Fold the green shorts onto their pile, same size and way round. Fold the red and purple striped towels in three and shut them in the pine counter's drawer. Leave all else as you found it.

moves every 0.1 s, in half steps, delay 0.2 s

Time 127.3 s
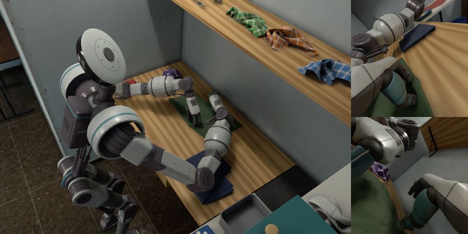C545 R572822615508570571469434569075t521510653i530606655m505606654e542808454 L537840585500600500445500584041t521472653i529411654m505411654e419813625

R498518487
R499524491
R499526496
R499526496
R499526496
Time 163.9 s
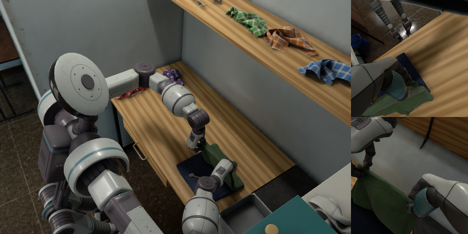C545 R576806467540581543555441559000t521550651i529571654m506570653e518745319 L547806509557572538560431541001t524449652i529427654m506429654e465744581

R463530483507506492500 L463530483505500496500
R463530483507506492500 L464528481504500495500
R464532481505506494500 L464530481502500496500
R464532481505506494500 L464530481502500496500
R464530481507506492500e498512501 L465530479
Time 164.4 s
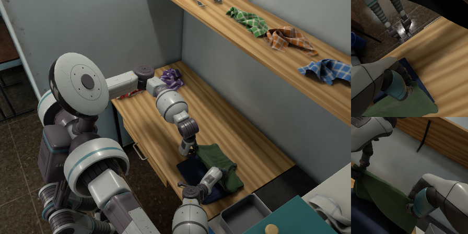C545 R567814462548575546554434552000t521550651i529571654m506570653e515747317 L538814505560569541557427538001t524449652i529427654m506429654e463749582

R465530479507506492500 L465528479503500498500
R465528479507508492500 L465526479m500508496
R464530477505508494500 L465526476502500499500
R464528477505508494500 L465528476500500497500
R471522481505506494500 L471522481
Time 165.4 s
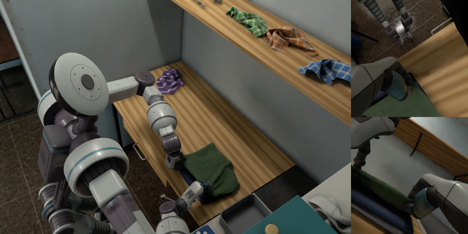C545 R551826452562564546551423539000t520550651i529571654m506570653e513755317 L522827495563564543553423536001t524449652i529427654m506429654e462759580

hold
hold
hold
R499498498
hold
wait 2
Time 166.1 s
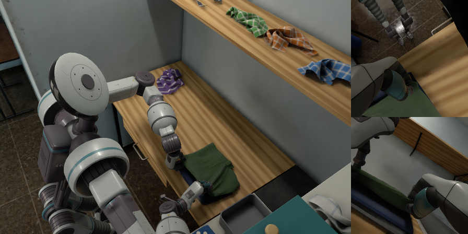C545 R551826452561564546551424539000t520550651i529571654m506570653e513755317 L522827495563564543553424536001t524449652i529427654m506429654e462759580

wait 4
R495502496503500498500 L494502495500500497500
R489506491504502495500 L489506491502500496500e506498495
R487510489504502495500 L487508489504500495500
R487508489504502495500 L487506489504500495500
R487508489504502495500 L487508489504500495500
R489508491504502495500 L489508491504500495500
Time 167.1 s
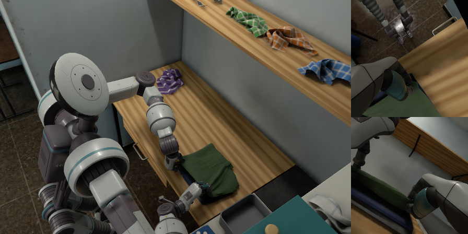C545 R549827451563562547550421537000t520550651i529571654m506570653e512756317 L520827494565562544551422535001t524449652i529427654m506429654e463759579

R494506495 L491504494
hold
hold
hold
hold
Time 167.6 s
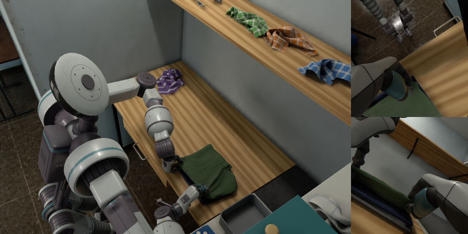C545 R547829449566559547548419534000t520550651i529571654m506570653e511758317 L518829492567559545549419533001t524449652i529427654m506429654e464760577

Rt503516494i501487495m501497498 L500500500t500483493i500514495m500504498
Rt502498500i501501499m500507500 Lt499502499i500500499m500494500
Rt501482502i501513500m500514501 Lt498518501i501489500m500486500
Rt500478502i500516501m500515501 Lt498521502i501486501m500485501
Rt500481502i500514501 Lt498519502i501487501
Rt500492501i500505501 Lt499508500i500495500
Rt500499500m500501500 Lt500502500m500499500
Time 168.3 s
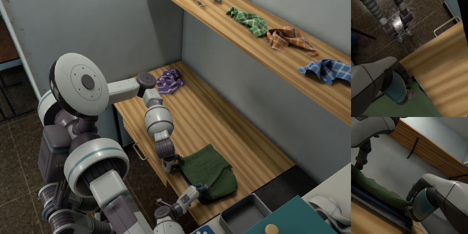C545 R547829449566559547548419534026t522536653i530582654m506583654e511758317 L518829492567559545549419533025t522463653i530418654m506417654e464760577

Ri500499500
hold
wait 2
B497500500
B486500500
B472501500
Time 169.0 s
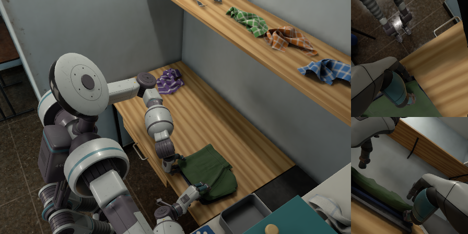C545 R547829449566559547548419534038t521529653i530587655m506587654e511758317 L518829492567559545549419533038t521471653i530413654m505413654e464760577

B462501501
B462501501
B472501500
hold
hold
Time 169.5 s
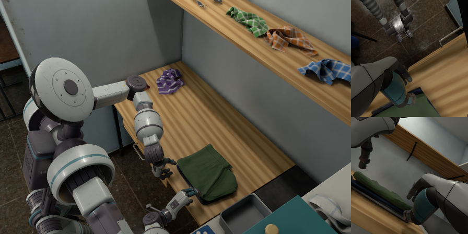C545 R532828440566558548547419534037t521529653i530587655m506587654e500758309 L503828483567559545548419533038t521471653i530413654m505413654e452760570

hold
hold
hold
hold
hold
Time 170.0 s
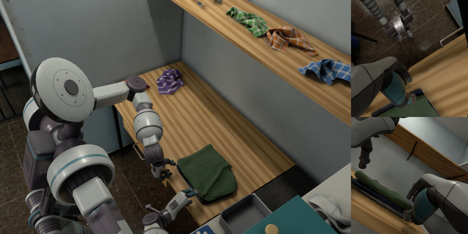C545 R533829441565559547548419534037t521529653i530587655m506587654e497758308 L504829483567559545549419533038t521471653i530413654m505413654e450760569

hold
hold
hold
R504486502496500505500 L500484503496498501500
R512472506493502510500 L502468506490496503500
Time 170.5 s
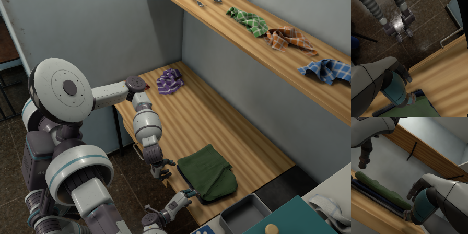C545 R533829440566559547548419534037t521529653i530587655m506587654e497758308 L504829483567559545549419533038t521471653i530413654m505413654e450760568

R518458511489502515500 L505452514485494506500
R522452516487502519500 L504448519482492506500
R525450517487502519500 L506452522481490504500
R523456515487502517500 L505462521481486504500
R522460514489500515500 L506468522482482506500
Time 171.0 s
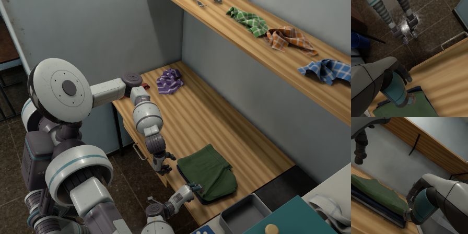C545 R537820443558571541558429540037t521529653i530587655m506587654e498750307 L504819486562567541549426545038t521471653i530413654m505413655e445757574

R525462514492500513500 L505472524484480505500
R528464514491502511500 L504474526482480503500
R526464516491502511500 L504476529484480502500
R523464515493500510500 L504478529484480502500
R523466515493500510500 L502478530482480503500
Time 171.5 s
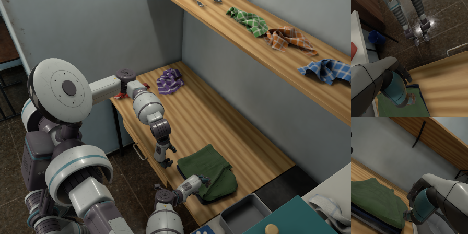C545 R543810446548581533567442546037t521529653i530587655m506587654e500743306 L505811492552576539543437565038t521471653i530413654m505413655e437756581

R526466516493502510500 L501478532482478503500
R526468516492502513500 L501478532484478502500
R529470516492502513500 L500482534484480502500
R529470516493502510500 L500482537482480503500
R526472516493500510500 L498484538482480503500
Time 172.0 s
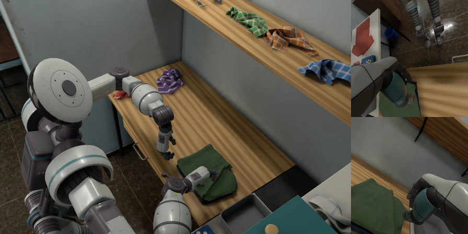C545 R549802450539588527573453550037t521529653i530587655m506587654e502742308 L505805500543583536530450581038t521471653i530413654m505413655e427757587

R526472516492500513500 L498484541485480503500
R529474516492502513500 L498486541485480503500
R529476516493502510500 L498488541482478503500e454500521
R529480516493502510500 L497490544482478503500
R527480517491502511500e528516532 L496490545484480502500
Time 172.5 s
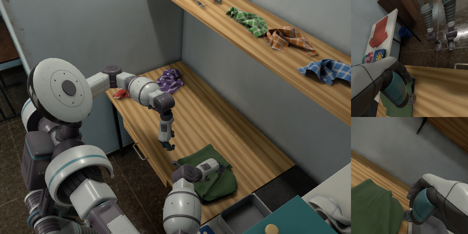C545 R556795454529594520578465552037t521529653i530587655m506587654e507746313 L505801511533590529514464592038t521471653i530413654m505413655e415758593

R529480519491500511500 L494490546484480502500
R530482518491500511500 L494492549482480503500
R529488516492502513500 L493496552482480503500
R529490516493502510500 L495496551484480502500
R523492515494500509500 L493498542487482502500
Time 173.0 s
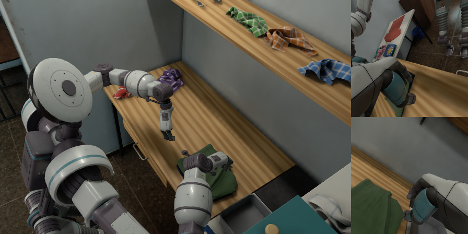C545 R564790458518598512581478554037t521529653i530587655m506587654e514751322 L503799523525595520496480598038t521471653i530413654m505413655e402759598

R518496511495500506500 L495500531490486503500
R511496505 L497500517
L499500506
R502500499
hold
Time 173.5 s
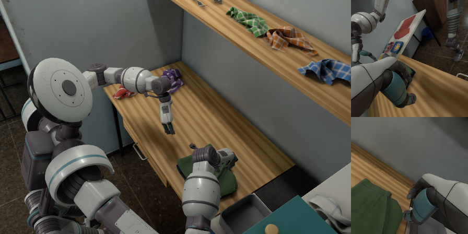C545 R568788461512599508583486554037t521529653i530587655m506587654e519755329 L502799531522597514485489598038t521471653i530413654m505413655e392760601

hold
hold
hold
R500502500
hold
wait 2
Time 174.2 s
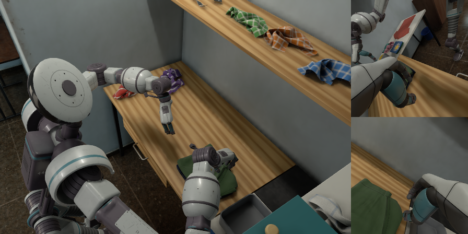C545 R568789461512599508583486554037t521529653i530587655m506587654e519755329 L502799531522597514485489598038t521471653i530413654m505413655e392760601

L498500514497492500500t500498500i500502500m500502500
L496500528497484500500t500494499
L491500546494476499500t500498500i500500501
L491500556493470500500t500498500i500501500e447492512
L490502561493468500500t500502500e444490511
L490502561494468499500t500501500e447492509
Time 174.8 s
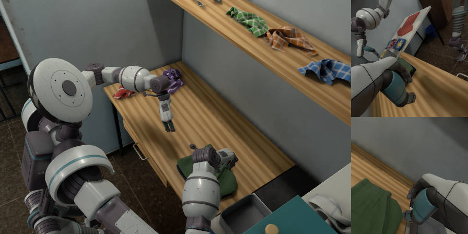C545 R568789461512599508583486554037t521529653i530587655m506587654e519755329 L501799537520597514474491596032t521467653i530414655m505415654e387760602

R500500500 L490504561494466499500e448494506
L490504561493466500500e449494505
L492504563493468500500e452494503
L492506563493468500500e455494503
L493506565494468499500
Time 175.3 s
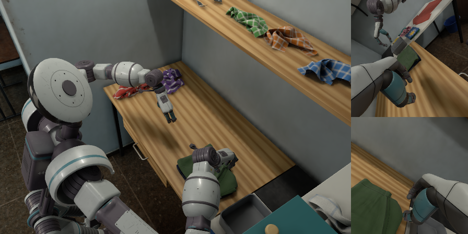C545 R568789461512599508583486554037t521529653i530587655m506587654e519755329 L498799553515598513446497584033t521469653i530415654m505415654e373758604

L492508563494468499500
L492506563494468499500
L490508564493466500500
L491508566494466499500
L491508566494468499500
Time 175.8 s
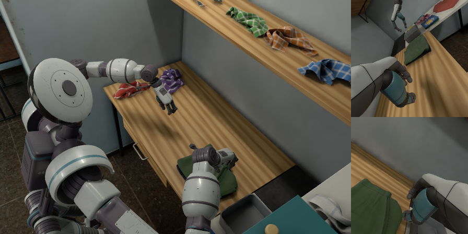C545 R568789461512599508583486554037t521529653i530587655m506587654e519755329 L496801571511599511423501564033t521469653i530415654m505415654e361757604

L491510566494468499500
L489510567494468499500e474488499
L491508566494468499500
L491508566494466499500
L492512567493466500500
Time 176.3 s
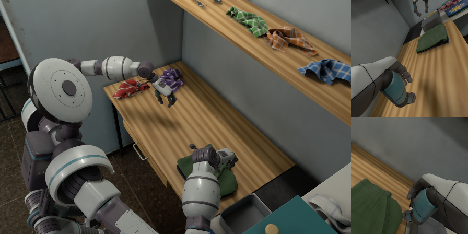C545 R568789461512599508583486554037t521529653i530587655m506587654e519755329 L494804588508599508407505537033t521469653i530415654m505415654e353755604

L492512567493468500500
L491512569494468499500
L491512569496468501500
L491510569496468501500
L491510569494466499500e493494500
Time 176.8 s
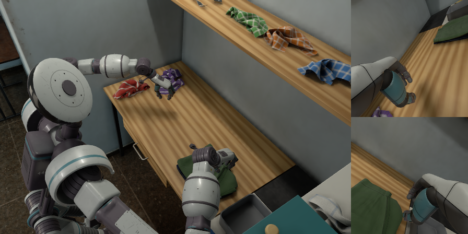C545 R568789461512599508583486554037t521529653i530587655m506587654e519755329 L491807607506600503400506507033t521469653i530415654m505415654e348755604

L490512571497466500500e496494501
L492512577498466501500e503498500
L492514585500468503500
L492516590501468502500
L488518593501466502500
